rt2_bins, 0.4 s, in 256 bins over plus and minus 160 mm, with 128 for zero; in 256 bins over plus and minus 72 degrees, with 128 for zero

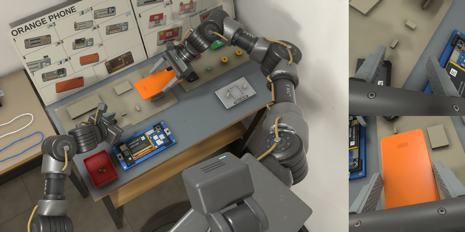R 560 -335 85, 17 74 -65, 97 -23 0, 76. L 547 -138 47, 12 -74 -66, -99 -16 1, 63. Base. Camera 74 153 1217, 28 -34 -90, -70 -71 5

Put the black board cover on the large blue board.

0 128 128 128 128 128 128 103 153 152 125 129 128 138 110 128 128 128
